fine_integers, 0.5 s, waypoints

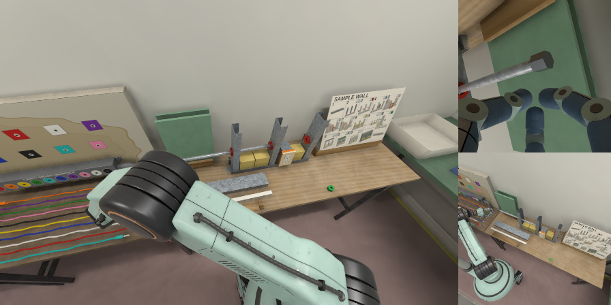R 477 379 193, 77 -49 -41, 62 44 64, 8, tips 0 -11 147, 11 7 146, -10 6 147. Base. Head -12 50. Camera 45 195 759, 63 -13 -77, -21 -98 0
47677,37930,19257,12473,15567,1400,848,0,-1142,14665,1114,666,14649,-1049,645,14691,0,0,0,-2084,8741

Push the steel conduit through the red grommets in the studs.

53369,39864,15294,13174,15143,878,0,0,-489,14667,451,225,14662,-260,184,14594,-43,-14,2,-2078,8742
